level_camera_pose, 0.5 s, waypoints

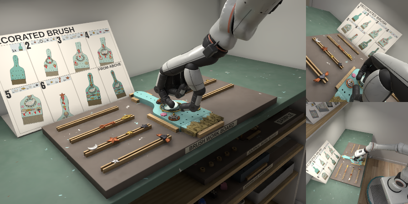R 54 342 705, -6 100 0, -81 -5 59, 6, tips 24 47 155, 25 86 157, 9 62 105, -14 57 94, -30 56 84. Base. Camera 1205, -2 41 91, 100 4 0
R514585426494600500419495559006t500500500i500500500m500500500r500500500l500500500 B500500500

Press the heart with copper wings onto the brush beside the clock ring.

R508586416492600495400492504006t500499500i500499500
